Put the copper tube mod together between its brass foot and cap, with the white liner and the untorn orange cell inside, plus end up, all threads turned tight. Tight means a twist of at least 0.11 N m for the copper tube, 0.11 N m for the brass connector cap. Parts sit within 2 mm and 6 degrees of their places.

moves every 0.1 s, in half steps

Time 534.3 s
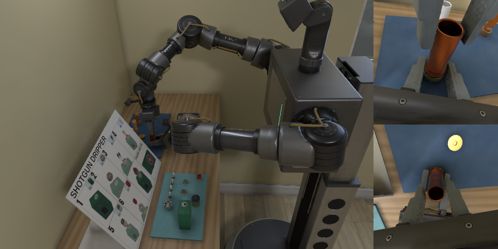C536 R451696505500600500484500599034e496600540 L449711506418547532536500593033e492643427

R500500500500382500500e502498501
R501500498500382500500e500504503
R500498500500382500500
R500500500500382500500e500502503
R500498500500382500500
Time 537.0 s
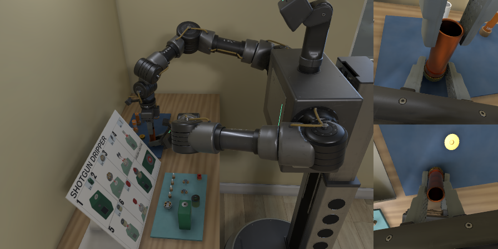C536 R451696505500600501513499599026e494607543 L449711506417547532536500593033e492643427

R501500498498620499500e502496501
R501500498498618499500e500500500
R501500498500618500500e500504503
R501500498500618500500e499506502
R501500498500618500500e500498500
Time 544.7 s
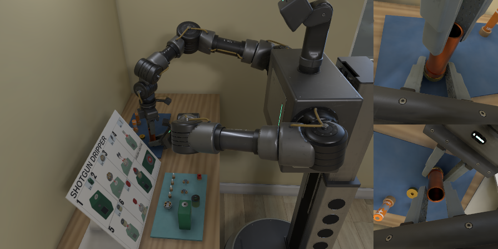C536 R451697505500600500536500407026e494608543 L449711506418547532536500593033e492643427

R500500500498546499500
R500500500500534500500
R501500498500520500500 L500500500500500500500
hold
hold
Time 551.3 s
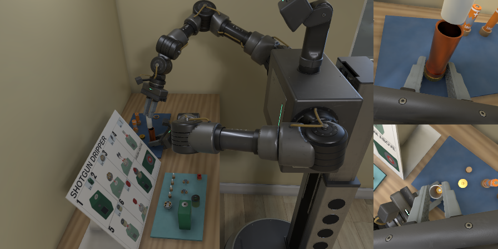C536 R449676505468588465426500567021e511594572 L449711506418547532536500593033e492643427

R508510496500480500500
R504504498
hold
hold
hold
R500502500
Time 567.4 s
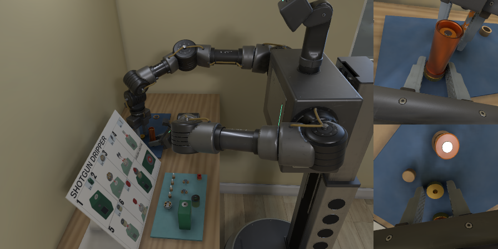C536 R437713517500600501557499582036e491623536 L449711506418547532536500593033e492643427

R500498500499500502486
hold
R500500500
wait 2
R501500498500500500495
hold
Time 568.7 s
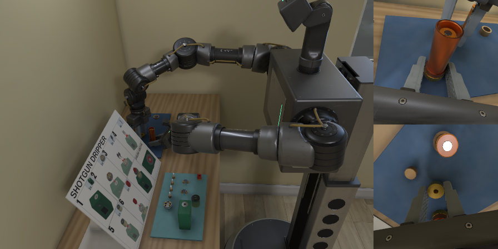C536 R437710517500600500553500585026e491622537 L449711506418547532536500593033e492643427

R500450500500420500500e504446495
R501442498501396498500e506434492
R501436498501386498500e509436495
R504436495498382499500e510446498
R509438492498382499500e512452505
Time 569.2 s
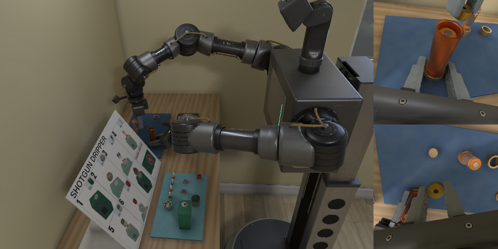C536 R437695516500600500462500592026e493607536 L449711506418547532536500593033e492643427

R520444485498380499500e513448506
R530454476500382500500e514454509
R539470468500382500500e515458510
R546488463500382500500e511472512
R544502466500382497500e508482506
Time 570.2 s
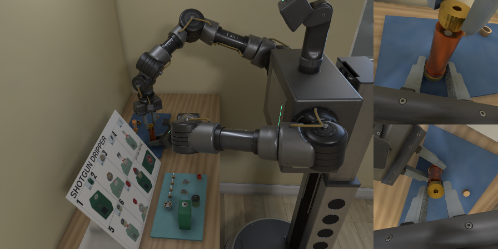C536 R450690505500600500414500449026e497594538 L449711506418547532536500593033e492643427

hold
hold
R500500500
R500502500
R501506498
R501508498
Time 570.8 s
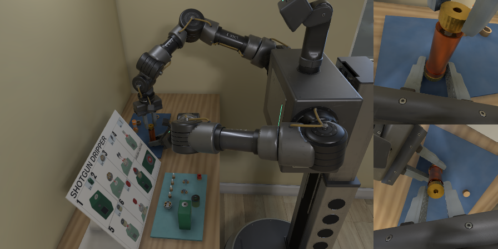C536 R451690505500600500414500449026e497594538 L449711506418547532536500593033e492643427

R501508498
R500506500
hold
hold
R500504500500546500500 L500500500
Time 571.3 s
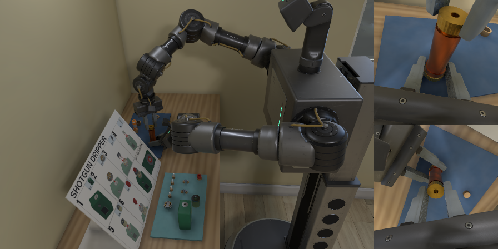C536 R451691505500600500414500449026e497595538 L449711506418547532536500593033e492643427

R500504500500594500500
R500504500500618500500
R500504500500618500500
R500504500500620500500
R500504500498620499500
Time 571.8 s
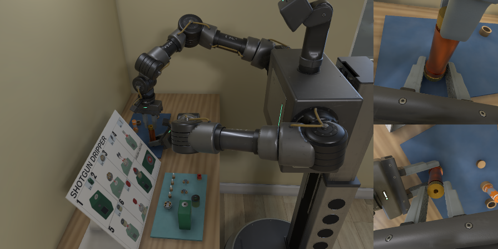C536 R451691505500600500408500538026e496601542 L449711506418547532536500593033e492643427

R500504500498618499500e496518507
R501502498500620500500e497508500
R501502498500620500500e497508500
R501502498500620500500e499506502
R501502498498618499500e500500500
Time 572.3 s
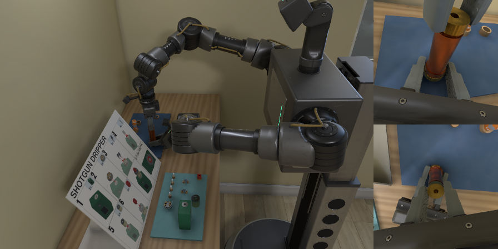C536 R450691505499600501487499599026e495603543 L449711506418547532536500593033e492643427

R501502498498618499500e500500500
R501502498498618499500e500498497
R501502498498618499500
R501502498500618500500e500502500
R500502497500618500500e500500500
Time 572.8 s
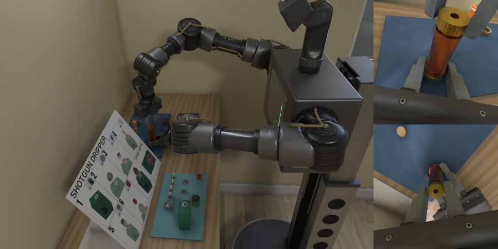C536 R451691505500600500579500561026e495603543 L449711506418547532536500593033e492643427

R500502497500618500500e501496498
R500502497500618500500e500504503
R498502499500620500500e500502500
R498500499498618499500e500498500
R501500498500618500500e500500500
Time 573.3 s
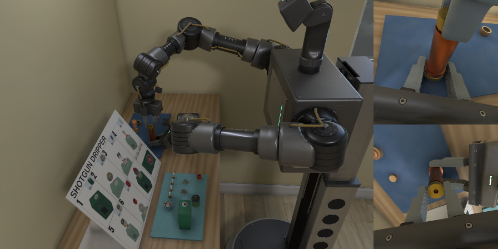C536 R451691505500600500593500462026e495603543 L449711506418547532536500593033e492643427

R501500498500618500500e500498500
R501500498500618500500
R498500499498612499510e502498501
R498500499498572499508
R500500500500530500500
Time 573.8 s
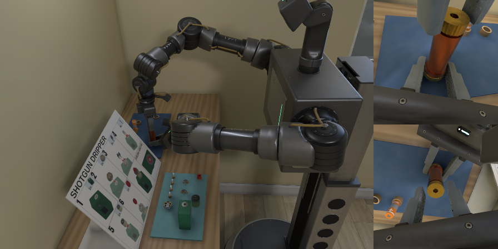C536 R450691505500600500526500403036e495603542 L449711506418547532536500593033e492643427

hold
R502500501500492500500
R500500500498452499500
R500500500500410500500e505478491
R500500500500386500500
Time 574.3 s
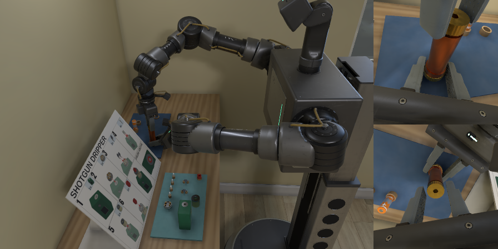C536 R451691505500600500552500415034e496601542 L449711506418547532536500593033e492643427

R501498498500384500500
R500498500498382499500
R500500500499382502500
R500500500499382502500e500496500
R500500500500382500500
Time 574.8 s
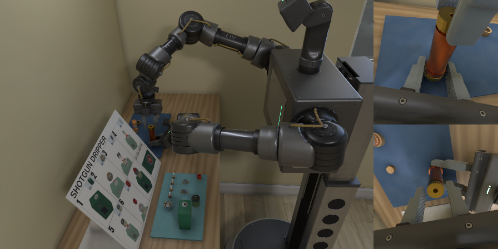C536 R451691505500600500600500502034e497597540 L449711506418547532536500593033e492643427

R500500500500382500500e497506500
R498500499500382500500e499506502
R500500500500382500500
R500500500500382500500e502498501
R500498500499382502500
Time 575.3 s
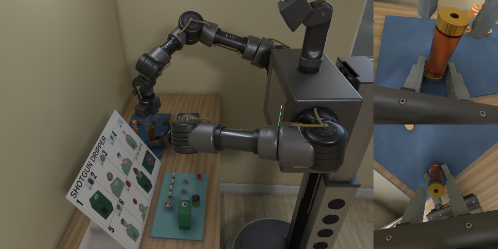C536 R451691505500600500549500587034e497597539 L449711506418547532536500593033e492643427

R500502500500382500500e500502503
R500500500500380500500e499504502
R501500498500382500500e499504502
R500498500500382500500e502500501
R500500500500382500500e500502500
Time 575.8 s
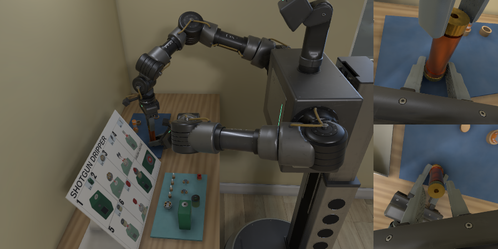C536 R451691505500600500449500586034e497597540 L449711506418547532536500593033e492643427

R500500500500382500500
R500500500500382500500e502498504
R500500500500382500500
R502502501500390500500e499504504
R500498500500428500500
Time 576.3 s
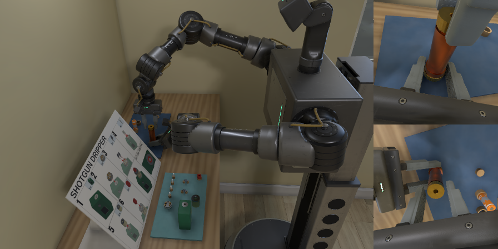C536 R451691505500600500400500501034e497596539 L449711506418547532536500593033e492643427

hold
hold
R498500499500500500500
hold
hold
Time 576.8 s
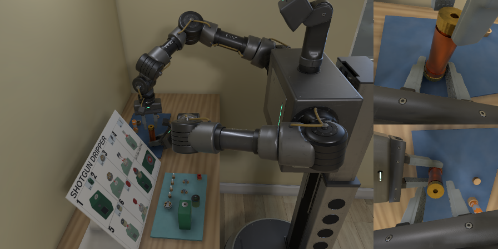C536 R450691505500600500401500488034e497597539 L449711506418547532536500593033e492643427

R500500500500500500488
hold
hold
hold
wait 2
R501500498500526500495
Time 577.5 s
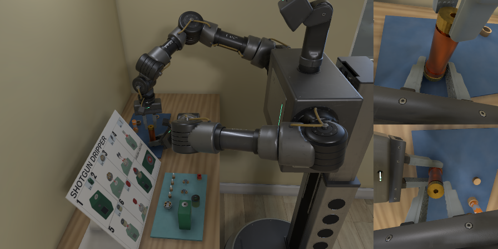C536 R450691505500600500401500488026e497597539 L449711506418547532536500593033e492643427

R501500498500570500500
R500500500498604499500
R500500500498616499500
R500500500500618500500
R501500498500618500500e496520507
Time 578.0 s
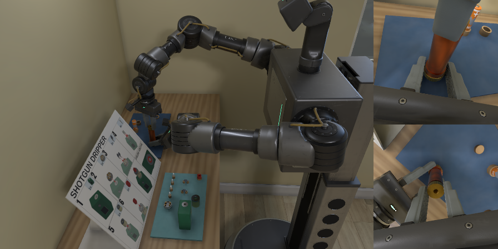C536 R450691505500600500425500566026e496602542 L449711506418547532536500593033e492643427

R501500498500616500500e499510504
R501500498498616499500e500500500
R501500498498618499500e502500504
R501500498500618500500e500500500
R501500498500618500500e500502503
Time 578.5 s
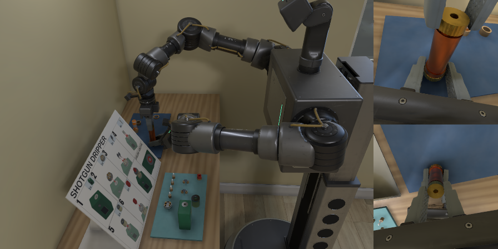C536 R450691505500600500518500598026e495603542 L449711506418547532536500593033e492643427

R501500498500618500500e502498501
R501500498499618502500
R498500499500618500500e502498501
R498500499498620499500e500496497
R498500499500618500500e500500500
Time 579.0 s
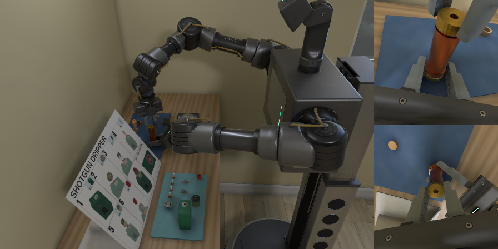C536 R450691505501600500594500533026e495603542 L449711506418547532536500593033e492643427

R501500498500618500500e502498501
R500500500500618500500
R500500500500616500500e500500500
R500500500500616500500e500500500
R501500498500618500500e501494498
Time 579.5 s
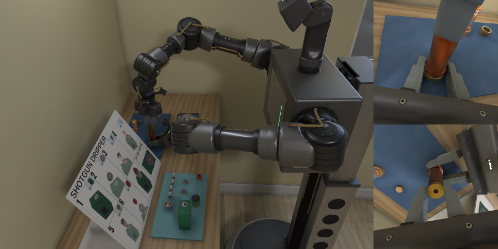C536 R450691505500600500577500436026e495603543 L449711506418547532536500593033e492643427

R501500498500620500500
R500500497498594499510e500502503
R498500499498550499508
hold
hold
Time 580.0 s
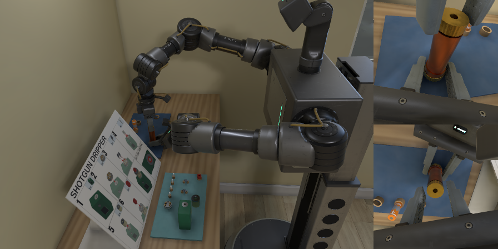C536 R450691505500600500523500403034e495604542 L449711506418547532536500593033e492643427

R502500501500474500500
R502500501500430500500
R500500500500396500500
R498498499500384500500e506472489
R500498500500382500500
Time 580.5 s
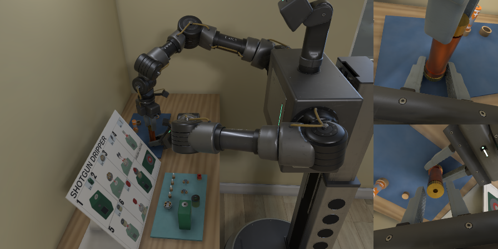C536 R450691505500600500575500434034e496600541 L449711506418547532536500593033e492643427

R502500501500382500500
R500500500498382499500e504488495
R500500500498382499500e502498501
R500500500500382500500
R500500500499382502500e500498500
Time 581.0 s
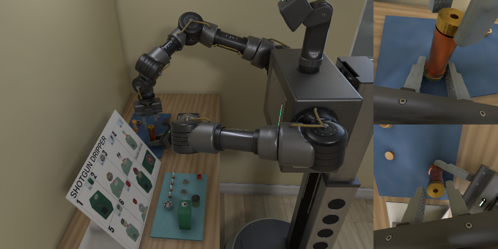C536 R451692505501600500595499532034e497597540 L449711506418547532536500593033e492643427

R498498499499382502500e500500503
R500500500500382500500e500502503
R500500500500382500500e500502500
R500500500500382500500e500502500
R500500500500382500500e502500504
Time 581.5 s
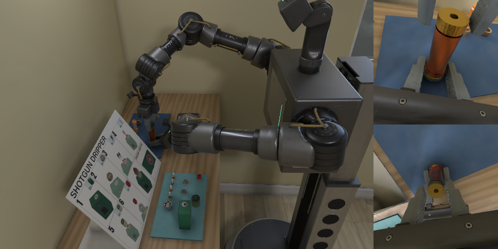C536 R450691505501600500519500598034e497597540 L449711506418547532536500593033e492643427

R500500500500382500500e500502503
R500500500500382500500
R500500500500384500500e500500500
R501498498499384502500e500500503
R500500500500382500500e500502503
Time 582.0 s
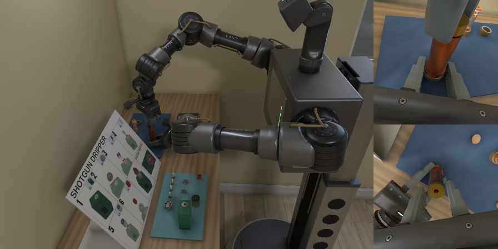C536 R451691505500600500426500567034e497597540 L449711506418547532536500593033e492643427

R500500500500380500500e500500500
R501500498500380500500
R500500500500408500500e500498500
R500498500500452500500
hold
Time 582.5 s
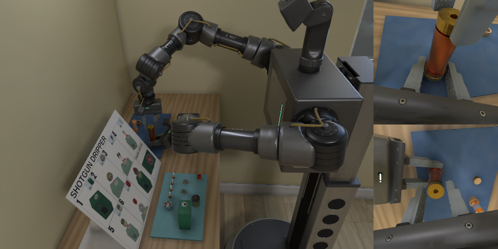C536 R451691505500600500401500489034e497597540 L449711506418547532536500593033e492643427

R500500500
R500500500500500500488
hold
hold
hold
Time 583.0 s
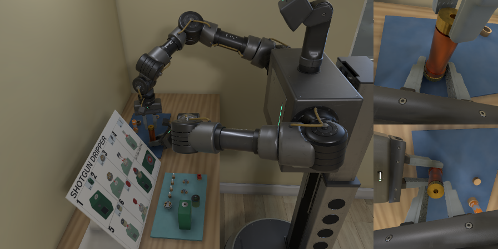C536 R450691505500600500401500488026e497597540 L449711506418547532536500593033e492643427

R500500500500526500500
R500500500500570500495
R500500500500604500500
R500500500500616500500
R501500498500616500500
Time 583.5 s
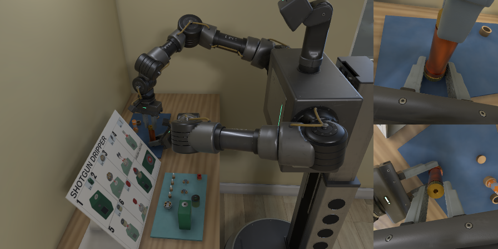C536 R450691505500600500412500548026e496601542 L449711506418547532536500593033e492643427

R501500498500618500500
R501500498498618499500e499510504
R501500498498620499500e501496498
R501500498498620499500e502498501
R501500498500618500500e500500500
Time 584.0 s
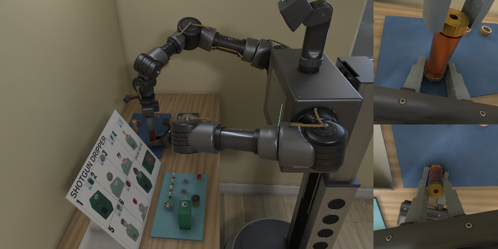C536 R451691505500600500498500600026e495603542 L449711506418547532536500593033e492643427

R500500497500616500500e500502503
R501500498500618500500e500500500
R501500498500618500500e500502503
R501500498499620502500e500498500
R498500499500618500500
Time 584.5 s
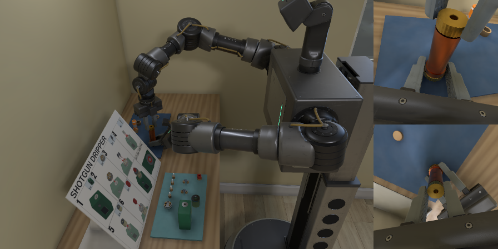C536 R451691505500600500585500552026e495603543 L449711506418547532536500593033e492643427

R498500499500618500500e500502500
R498500499500618500500e502498501
R501500498499618502500e502494501
R501500498499620502500e502496501
R500500500498620499500
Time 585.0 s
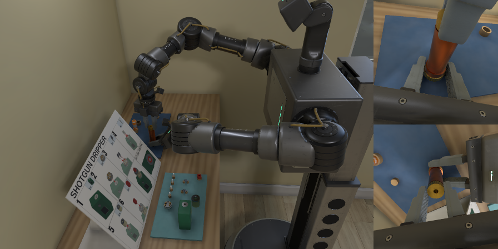C536 R451691505500600500588501453026e495603543 L449711506418547532536500593033e492643427

R498500499498618499500e500500500
R498500499498618499500
R501500498500592500500
R501500498500550500500
hold
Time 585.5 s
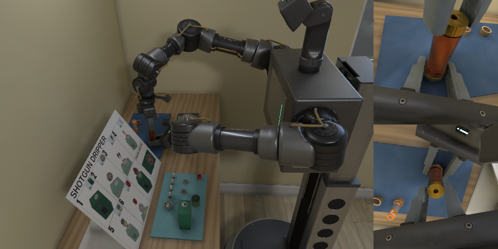C536 R451692505500600501524501403026e495605543 L449711506418547532536500593033e492643427

hold
hold
R500500500497500500510
R500500500497500500508
hold
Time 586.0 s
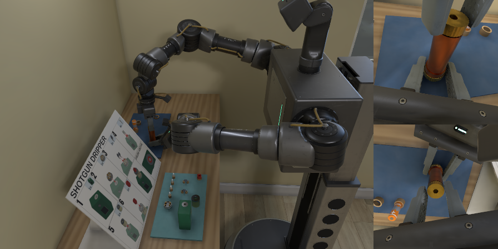C536 R451692505500600500523500403035e495605544 L449711506418547532536500593033e492643427

hold
R500500500500474500500e501488493
R500500500500430500500
R500498500500396500500
R501500498500384500500
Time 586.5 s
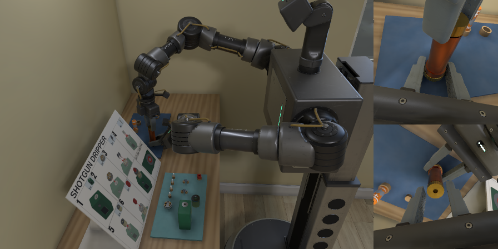C536 R450692505500600500568500427034e496603542 L449711506418547532536500593033e492643427

R500500500500382500500e504472485
R500500500500382500500
R500498500500382500500
R500500500500382500500e503492497
R500500500500382500500e502500501
